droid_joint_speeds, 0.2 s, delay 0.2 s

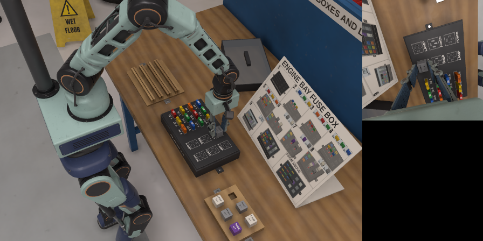R joints 46 35 23 117 -24 33 -96, 415 -190 84, 0 0 -100, -100 -1 0, 35. Torso joints 429. Base. Camera -72 -873 1156, 28 56 -78, 89 -45 -1

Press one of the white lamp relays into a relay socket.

[0.22, -0.23, 0.15, -0.01, 0.15, 0.24, -0.23, 0.75, 0.000, 0.000, 0.000, 0.00]
